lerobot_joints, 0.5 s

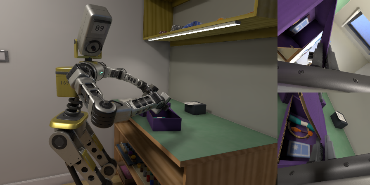R joints 50 53 -59 108 -71 31 -102, 481 -64 140, 34 88 -33, 60 7 80, 7. L joints 70 67 -89 119 101 -9 -85, 463 106 140, 50 -80 -33, 60 4 80, 7. Torso joints 360. Base. Camera 325 -1144 400, 1 99 -17, 100 0 2
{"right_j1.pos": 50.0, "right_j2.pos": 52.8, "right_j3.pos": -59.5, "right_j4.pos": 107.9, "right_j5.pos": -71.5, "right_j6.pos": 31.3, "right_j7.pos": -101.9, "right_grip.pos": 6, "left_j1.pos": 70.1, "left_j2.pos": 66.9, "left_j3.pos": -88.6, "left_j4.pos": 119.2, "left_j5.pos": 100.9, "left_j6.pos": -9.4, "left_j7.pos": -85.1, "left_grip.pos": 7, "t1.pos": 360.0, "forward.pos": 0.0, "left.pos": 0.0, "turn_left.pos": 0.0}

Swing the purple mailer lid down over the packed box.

{"right_j1.pos": 47.2, "right_j2.pos": 53.4, "right_j3.pos": -58.6, "right_j4.pos": 109.1, "right_j5.pos": -71.4, "right_j6.pos": 28.4, "right_j7.pos": -105.8, "right_grip.pos": 5, "left_j1.pos": 65.4, "left_j2.pos": 68.5, "left_j3.pos": -85.7, "left_j4.pos": 120.9, "left_j5.pos": 100.4, "left_j6.pos": -6.7, "left_j7.pos": -88.9, "left_grip.pos": 22, "t1.pos": 359.5, "forward.pos": 0.0, "left.pos": 0.0, "turn_left.pos": 0.0}
